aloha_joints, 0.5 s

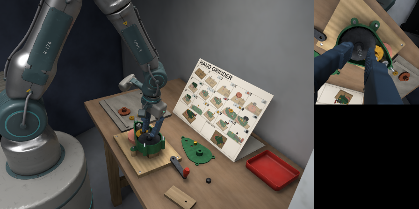R joints 25 25 128 17 31 -40, 405 -137 129, 1 17 -99, 2 99 17, 28. Torso joints 257. Base. Camera -213 -674 759, 66 52 -54, 62 -78 1
[0.445, 0.441, 2.241, 0.302, 0.541, -0.694, 0.32, 0.257, 0.000, 0.000, 0.000]

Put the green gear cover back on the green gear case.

[0.495, 0.493, 2.005, 0.168, 0.662, -0.297, 0.38, 0.257, 0.000, 0.000, 0.000]
